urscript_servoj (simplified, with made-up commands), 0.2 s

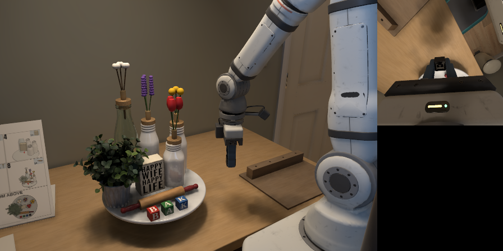R joints -9 5 138 -2 37 -46, 379 46 178, -1 -2 -100, -84 54 -1, 25. Torso joints 561. Base. Camera -209 559 591, 79 -49 -37, -53 -85 0
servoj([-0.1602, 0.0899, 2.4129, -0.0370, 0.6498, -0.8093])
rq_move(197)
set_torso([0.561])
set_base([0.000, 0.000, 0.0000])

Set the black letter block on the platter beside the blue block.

servoj([-0.3246, 0.1086, 2.3847, -0.0196, 0.6530, -0.8594])
rq_move(218)
set_base([0.000, 0.000, -0.0001])
